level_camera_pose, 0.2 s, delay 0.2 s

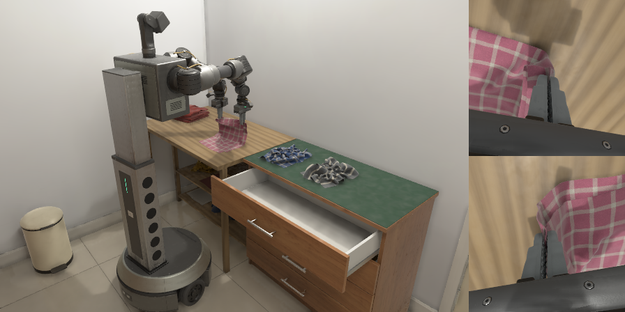R 38 759 2173, 0 100 1, -67 1 -74, 4. L -106 759 2302, 0 100 0, 67 0 74, 2. Base. Camera 1670, -1 41 91, 100 2 0
R510690793500600501433501426004 L474690825500600500567500574002 B500500500

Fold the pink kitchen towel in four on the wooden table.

R514692798507599508433510426003 L475691827503600504567495574003
